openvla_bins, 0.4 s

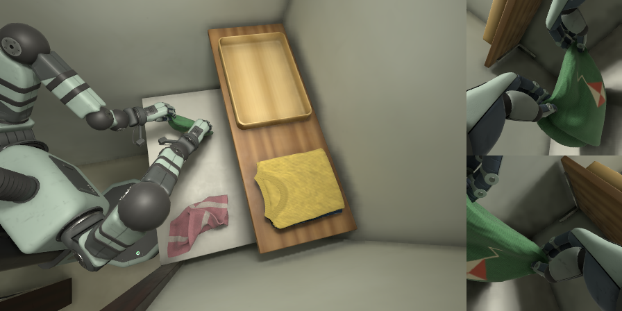R -118 -102 862, 12 -4 99, 49 -87 -10, 4, tips 14 33 103, 18 51 105, 4 47 106, -11 43 102. L -242 -146 864, 26 7 96, -79 58 17, 2, tips 14 -36 104, 17 -52 106, 4 -50 105, -10 -46 102. Base. Camera 965, 10 -32 -94

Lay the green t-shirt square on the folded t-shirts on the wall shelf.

122 128 104 134 134 138 1 128 128 128 128 128 128 128 128 128 128 128 128 124 122 107 129 137 139 0 128 128 128 128 128 128 128 128 128 128 128 128 128 128 128
